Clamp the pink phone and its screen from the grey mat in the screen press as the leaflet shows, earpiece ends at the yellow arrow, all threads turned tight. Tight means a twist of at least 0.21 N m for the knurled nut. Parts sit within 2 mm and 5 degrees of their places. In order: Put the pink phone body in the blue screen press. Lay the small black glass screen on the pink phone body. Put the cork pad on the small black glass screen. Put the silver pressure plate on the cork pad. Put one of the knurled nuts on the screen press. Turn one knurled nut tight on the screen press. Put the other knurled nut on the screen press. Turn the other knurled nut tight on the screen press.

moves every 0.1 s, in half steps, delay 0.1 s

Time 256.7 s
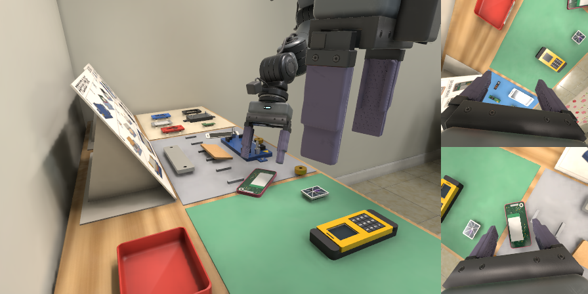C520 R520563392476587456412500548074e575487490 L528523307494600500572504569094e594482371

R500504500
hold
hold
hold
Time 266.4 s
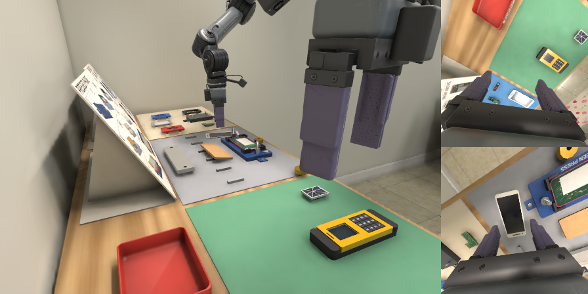C520 R495565484500600500509500400064e521466548 L528524307494600500572504569094e594483371

R498502499
hold
hold
hold
R496510502500496500500
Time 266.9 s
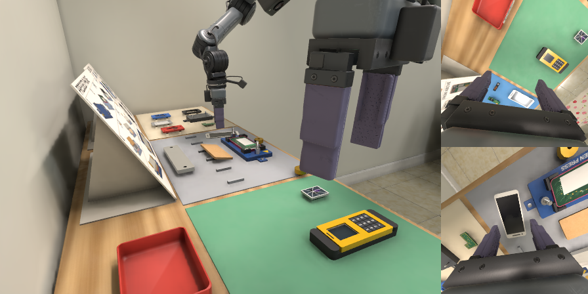C520 R495565483500600500509500400064e521466548 L528524307494600500572504569094e594483371

R492524504
R493532503500496500500
R496536502
R497530501499498502500
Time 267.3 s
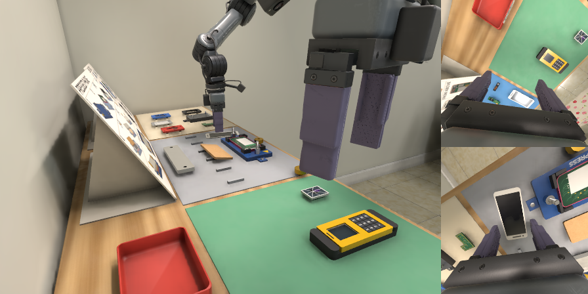C520 R493571484500600500512500401064e522468546 L528524307494600500572504569094e594483371

R498520499
R500512500
hold
hold
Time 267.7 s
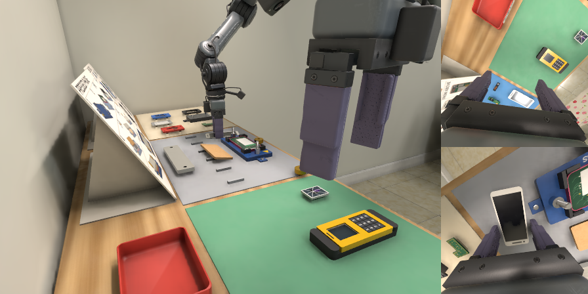C520 R493575484500600499513499401064e522468545 L528524307494600500572504569094e594483371

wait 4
R500500500500500500460
R500502500500500500460
R500502500500500500460
R500500500
hold
R500500500500500500460
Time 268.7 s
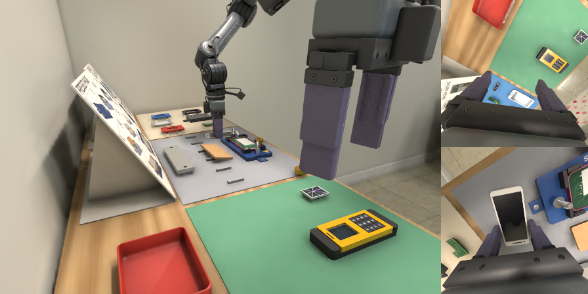C520 R493575484500600499512499401054e522468545 L528524307494600500572504569094e594483371

R500500500500500500490
R500500500500500500490
R500494500500500500490
R500480500
R500460500500498500500
